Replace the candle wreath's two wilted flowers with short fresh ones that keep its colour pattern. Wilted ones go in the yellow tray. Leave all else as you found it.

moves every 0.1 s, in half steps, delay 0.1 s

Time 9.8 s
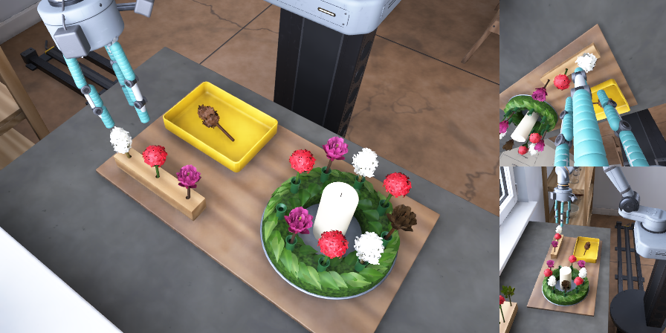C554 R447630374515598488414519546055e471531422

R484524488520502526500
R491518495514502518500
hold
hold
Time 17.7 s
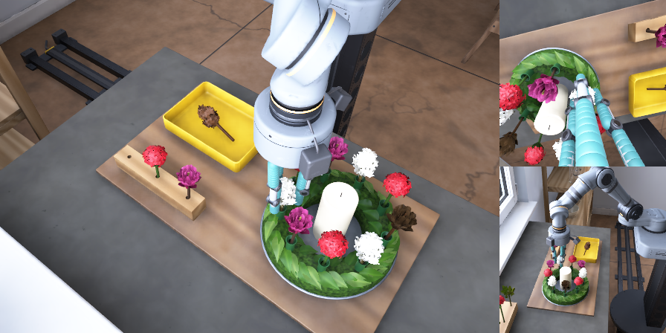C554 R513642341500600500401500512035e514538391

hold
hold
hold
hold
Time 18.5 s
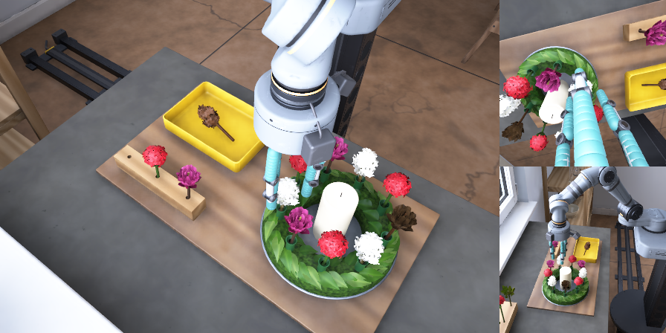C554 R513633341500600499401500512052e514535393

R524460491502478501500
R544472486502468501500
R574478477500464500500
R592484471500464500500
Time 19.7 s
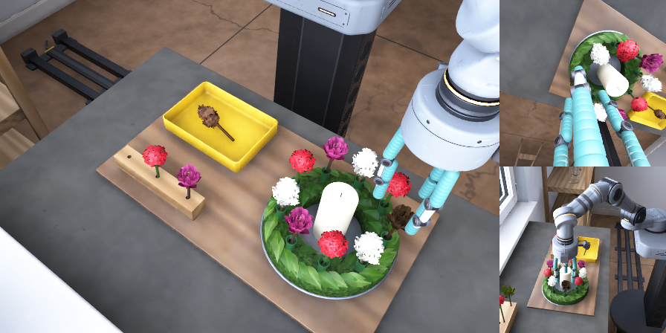C554 R554626328500600500415500447060e539543384

hold
hold
R504530498500500506500
R510562498504500511470
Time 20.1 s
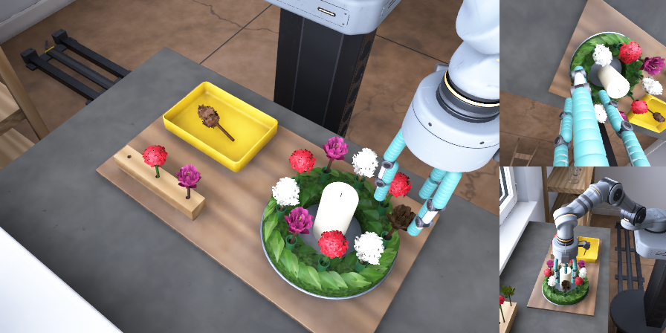C554 R554626328500600499416499446060e539543384

R510576498
R503566497500500503500
R496538502
hold
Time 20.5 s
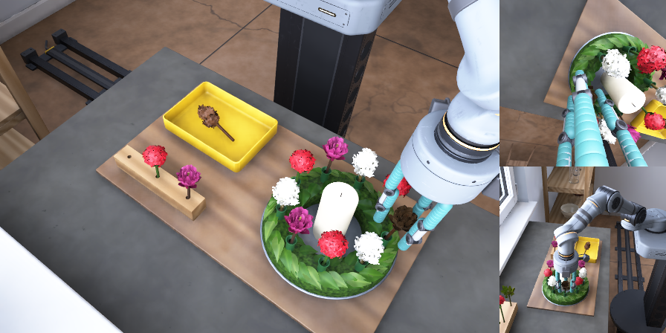C554 R555641328495600502416496445041e543549380

R500500500
hold
hold
R498500499500500500492
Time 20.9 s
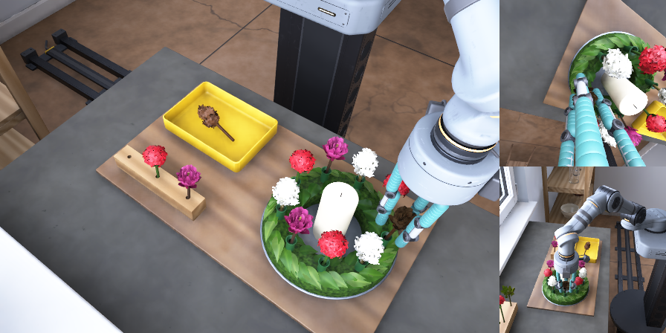C554 R555641328495600501416496445035e543549380

hold
R500500500499500502504
hold
hold
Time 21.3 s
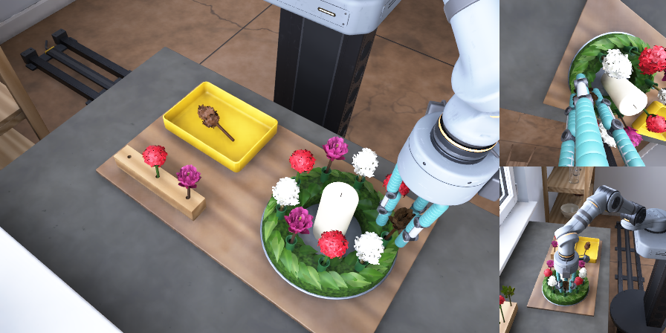C554 R555641328495600501416496446033e543549380

hold
hold
hold
hold
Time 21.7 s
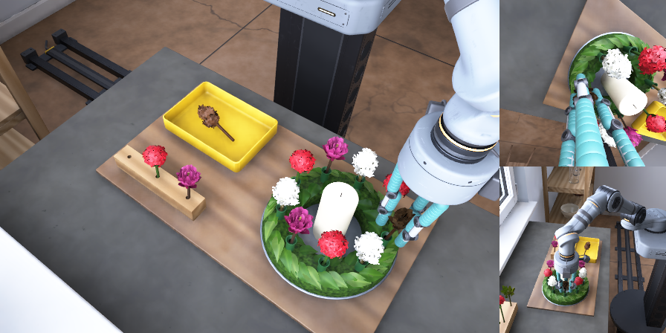C554 R555641328495600501416496445032e543549380

hold
hold
R500466500
R500430500501502498500
R497404503499508492500
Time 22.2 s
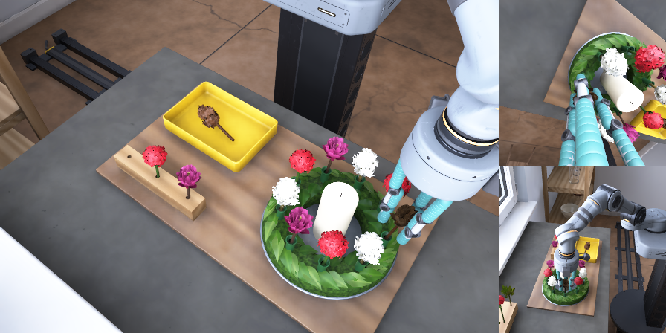C554 R555637328495600500416496445032e543548381

R495396506499514483500
R484398515497520476500
R473410527495522472500
R462432544497524470500
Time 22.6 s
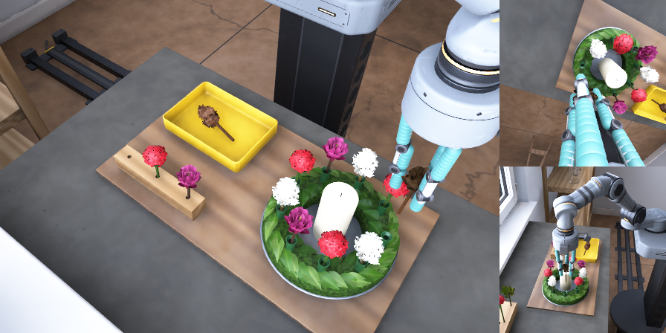C554 R553615330508600498411506456032e536540387

R450458554498524469500
R438484565497524470500
R430504574497522473500
R426516578498520475500
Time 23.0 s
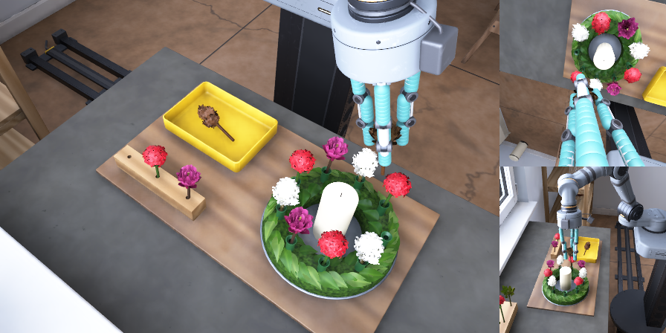C554 R542608343528595491407525471032e520527404

R423520579498520475500
R423522579498518475500
R423522579499518477500
R424522577499518477500
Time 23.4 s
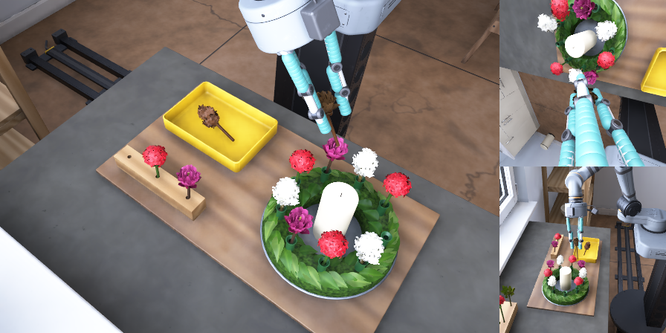C554 R525612360544588483411542484032e504522422

R426522578499518477500
R424522580499518477500
R423522579499520477500
R425526576498520475500
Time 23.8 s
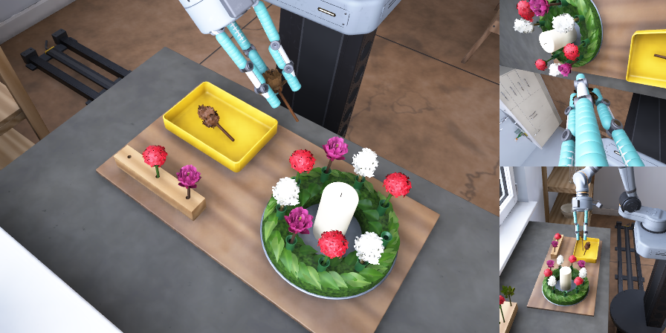C554 R509617377556579473418557495032e491521434

R428536575497520473500
R436552566497522473500
R447570554497522473500
R462588541497522473500
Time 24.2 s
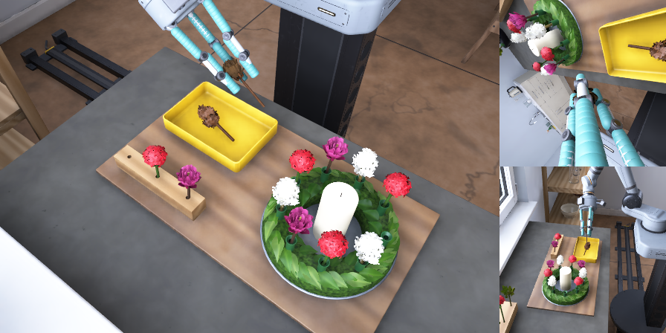C554 R495626391565565461432573506032e471526439

R474598530497522476500
R485590517499518480500
R495572509499512486500
R500540503500506494500
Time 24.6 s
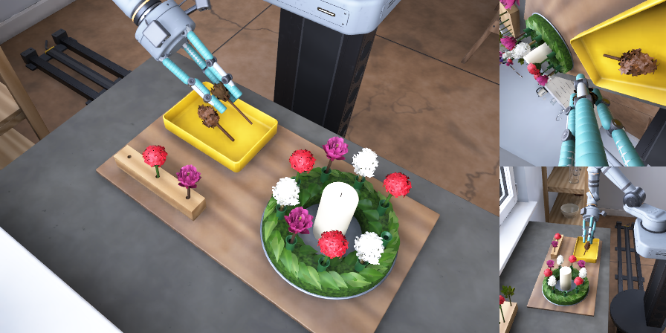C554 R489645396570550449448585512032e444547437

R502514501
hold
R501500498502500501500
hold
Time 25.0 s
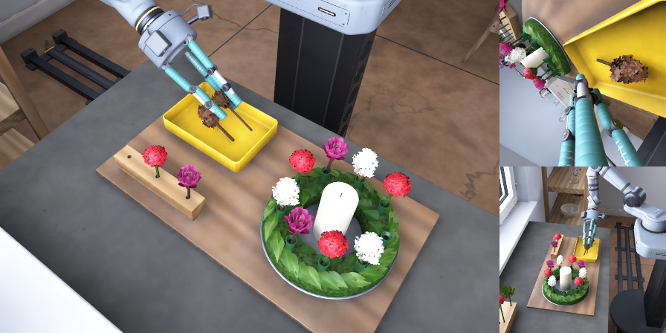C554 R490648397569550448449585513032e439553436

R501502498
R507516495
R512534489
R511546491
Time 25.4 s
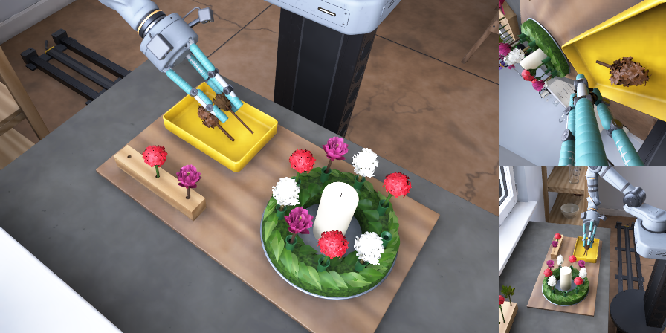C554 R491651396569550448449585513032e439554435

R504546495500500500524
R500528500
hold
hold
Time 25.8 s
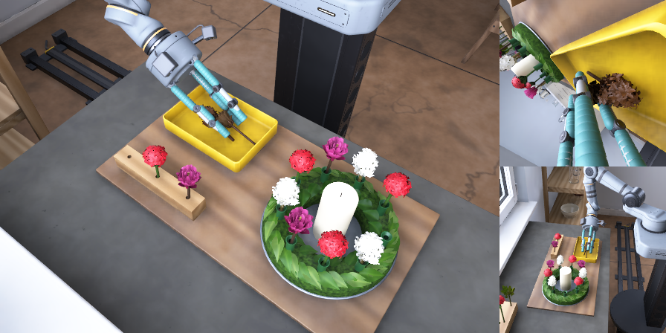C554 R491658395570549448449585513044e436564431

R502500501
hold
hold
hold
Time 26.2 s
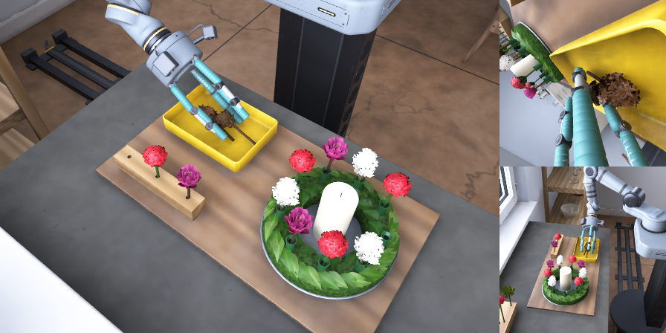C554 R491658395569550448449585513056e436563431

hold
R495478493509500511504
R491458486517502523500
R491448476520500528500
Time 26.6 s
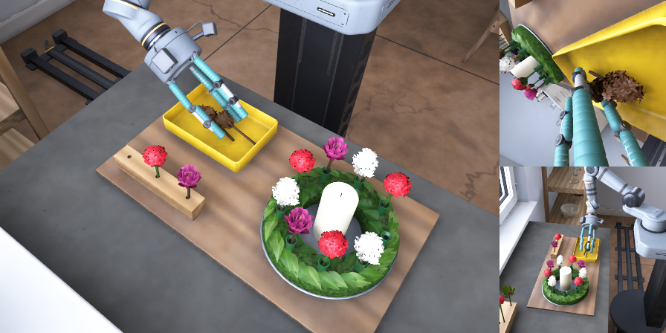C554 R490655394566556450445581517058e438559431

R489448464520500528500
R480450447522500527500
R476452436522500527500
R473454425522502527500
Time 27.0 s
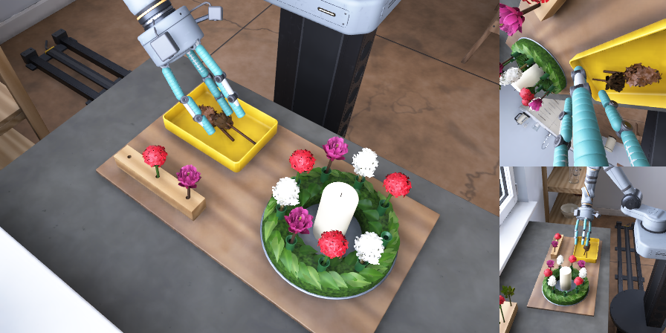C554 R487644385552576461429564529060e460535429

R473458418522502527500
R473462418520502526500
R472464420519502527500
R471468421519502527500
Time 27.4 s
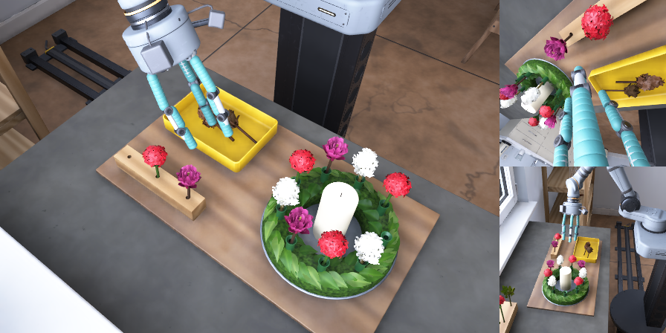C554 R482635369535590474418543537060e478528423

R471474421522502527500
R474486432522502527500
R480500447520502528500
R487514467520500528500
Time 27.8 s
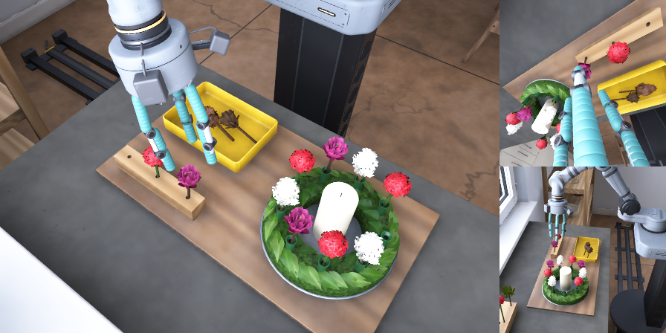C554 R475630353516598489412519543060e486531410

R489524482520500526500
R492520493512502516500
R497510500505502507500
hold
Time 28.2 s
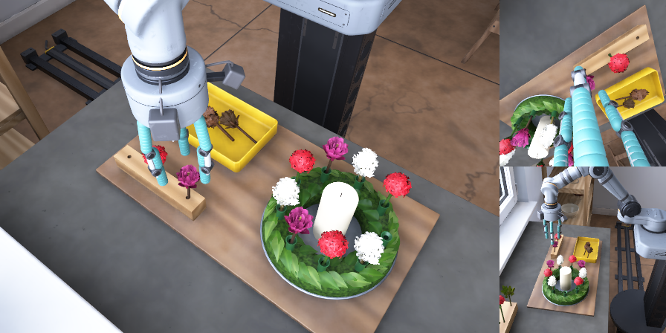C554 R473634349500600500410500544060e492536399

hold
hold
hold
R502518507500498506500
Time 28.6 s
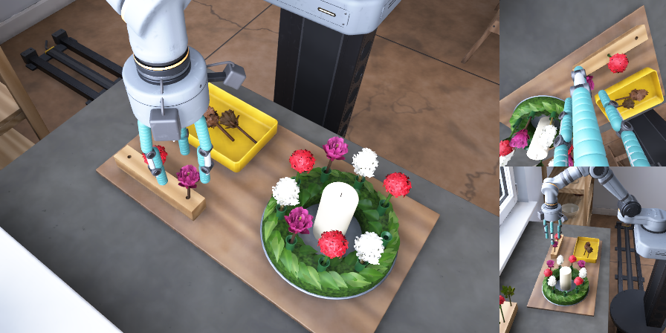C554 R474634349500600500410500545060e492536399

R504538514499498510500
R505554510
R499560504500500503470
R496556502
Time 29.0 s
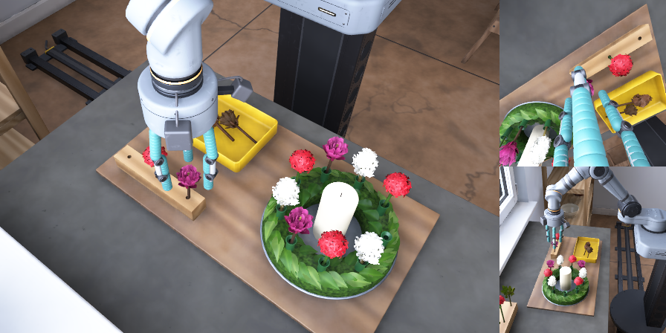C554 R474642351495600500410496544060e493536398

R497542500
R499522502
hold
hold
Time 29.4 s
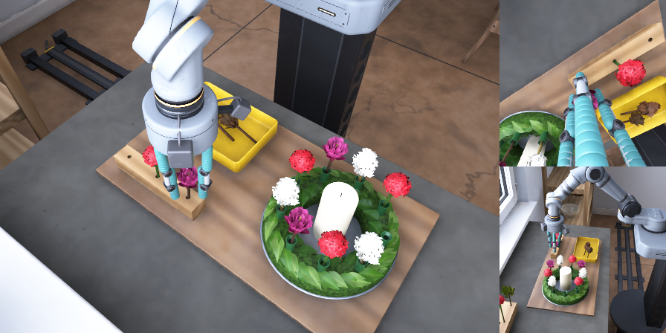C554 R474650351495600500410496544038e492540394

R500500500
hold
R500500500500500500490
hold
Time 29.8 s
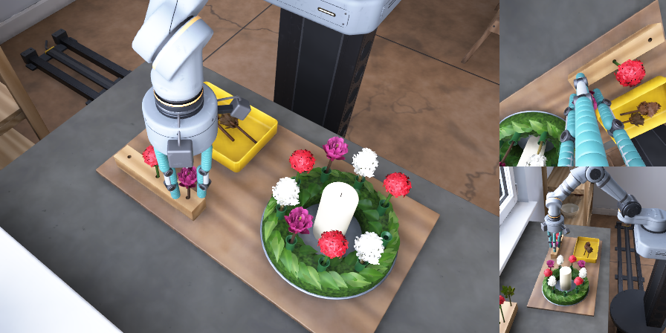C554 R473650351495600500410496544035e492540395

hold
hold
R501500498500500500504
hold
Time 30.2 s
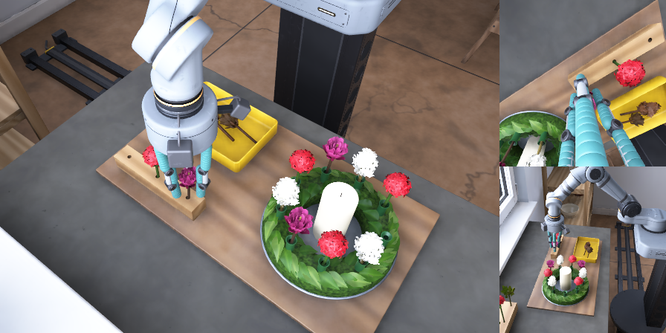C554 R473650351495600500410496544032e492540394

hold
hold
hold
R500500500
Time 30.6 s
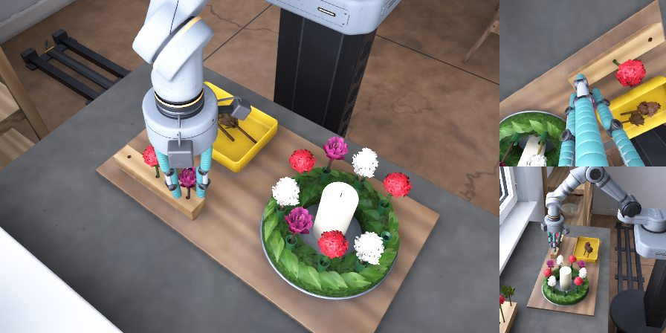C554 R474650351495600500410496544032e492540394

hold
hold
R500468500
R503434503500498500500
